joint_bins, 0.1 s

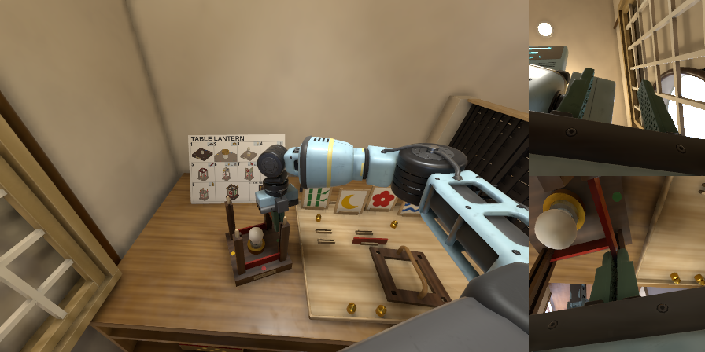R joints 98 33 -98 86 98 -90 52, 469 -187 997, -20 -3 -98, 2 -100 3, 4. L joints -45 -2 2 117 2 88 6, 118 266 1051, 48 5 88, 4 100 -7, 52. Torso joints 512. Base. Camera 103 -26 1455, 78 -25 -57, -30 -95 0

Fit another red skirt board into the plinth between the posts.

124 126 125 125 125 134 127 0 128 128 128 128 128 128 128 120 128 128 128 128
